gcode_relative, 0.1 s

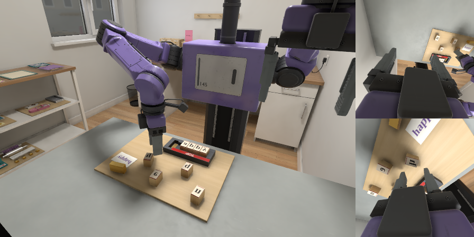R 467 -84 70, -1 0 -100, -70 -72 0, 48. L 554 252 327, 0 0 -100, 0 -100 0, 94. Camera 889 216 436, -79 -41 -46, -47 88 1

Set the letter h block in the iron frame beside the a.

T1 G91 G1 X3.5 Y-2.1 Z-2.0 A-0.1 B-0.2 C-5.1 S47.9
